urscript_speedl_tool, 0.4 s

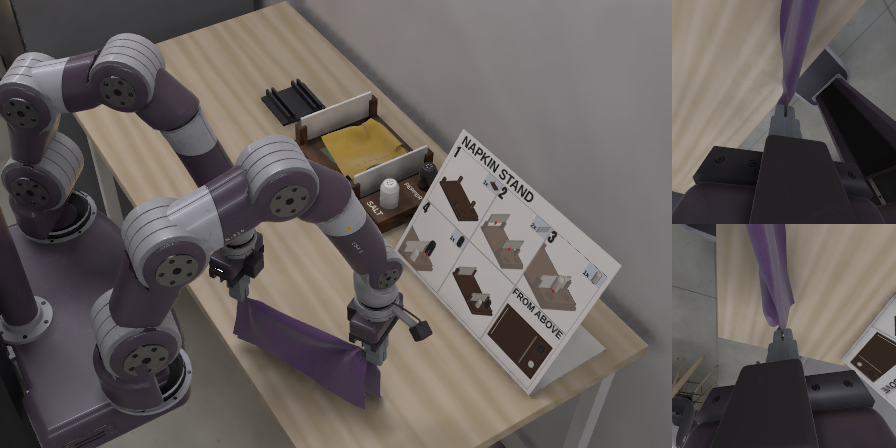R 68 1243 901, 3 100 -2, 50 0 86, 2. L -171 1242 1038, -4 100 3, -51 0 -86, 2. Base. Camera 1404, 0 72 70, 100 0 0

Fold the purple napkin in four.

speedl(in_tool([0.001, 0.021, 0.018, -0.01, 0.00, -0.18]), a=5) # right
rq_move(246) # right
speedl(in_tool([-0.006, 0.028, 0.019, 0.00, 0.00, -0.18]), a=5) # left
rq_move(255) # left
set_base([0.000, 0.000, 0.000])
